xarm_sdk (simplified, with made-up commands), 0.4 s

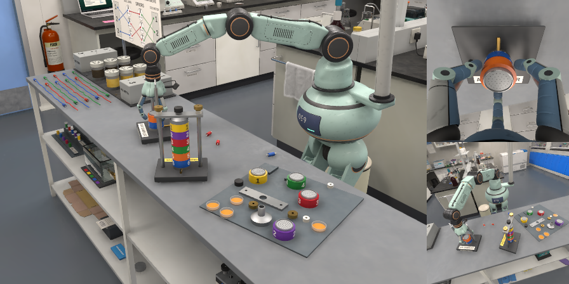R 625 -286 83, 1 0 -100, 66 75 0, 63, tips 0 -39 146, 34 20 147, -35 20 146. Base. Camera 1167 1334 783, -40 -81 -44, -89 45 -2
arm.set_servo_cartesian([624.7, -285.7, 83.0, 179.7, 0.5, 138.5])
arm.set_gripper_position(378)
arm.move_thumb(0.0, -38.8, 146.4)
arm.move_index(34.5, 19.9, 146.7)
arm.move_middle(-34.8, 20.3, 146.4)
base.move(0.0, 0.0, 0.0)

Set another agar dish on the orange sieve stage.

arm.set_servo_cartesian([624.7, -285.7, 86.0, 179.7, 0.5, 138.5])
arm.set_gripper_position(429)
arm.move_thumb(0.0, -43.5, 146.4)
arm.move_index(38.4, 21.9, 146.8)
arm.move_middle(-36.9, 22.0, 146.5)
